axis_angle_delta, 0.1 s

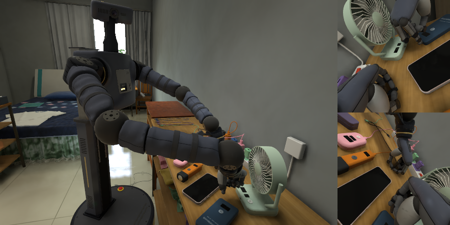R 640 -242 33, 0 0 -100, 24 97 0, 0, tips 21 44 80, 17 47 124, 6 43 75, -10 40 66, -21 34 61. L 642 -94 -3, -3 -11 -99, -87 50 -3, 1, tips 18 -34 106, 19 -56 107, 7 -45 64, -10 -43 56, -22 -42 51. Base. Camera 593 -755 442, -28 92 -28, 95 30 3

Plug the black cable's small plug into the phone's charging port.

right position: 0.0 0.0 0.0; thumb: 0.0 0.0 0.0; index: 0.0 0.1 0.1; middle: 0.0 0.0 0.0; ring: 0.0 0.0 0.0; little: 0.0 0.0 0.0
left position: 0.0 0.0 -0.1; rotation: 0.47 0.58 0.67 0.1; gripper: 0.6; thumb: 0.0 0.5 0.1; index: 0.0 -0.4 0.0; middle: 0.0 0.0 0.1; ring: 0.0 0.0 0.0; little: 0.1 0.0 0.1
base: 0.0 0.0 0.0
